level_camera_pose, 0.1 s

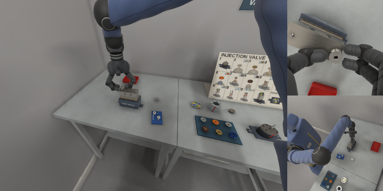R -127 361 490, 0 100 1, -99 0 -10, 27, tips 0 -26 158, 15 24 160, -15 25 160. Base. Head 3 40. Camera 479, 0 65 76, 100 0 0
R468590373500600501401500490027t500500500i500500500m500500500 B500500500 E500500

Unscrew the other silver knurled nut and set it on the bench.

R468591372500600501405500532028t500501500 E501500
